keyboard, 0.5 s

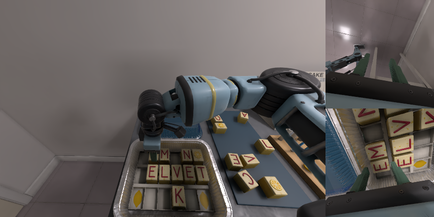R -30 379 225, 0 100 1, -2 1 -100, 56. L -415 295 59, 0 100 1, 1 -1 100, 50. Base. Head -10 38. Camera 454, 0 62 78, 100 0 0

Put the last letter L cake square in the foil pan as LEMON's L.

R> d117 r20 w11 z6
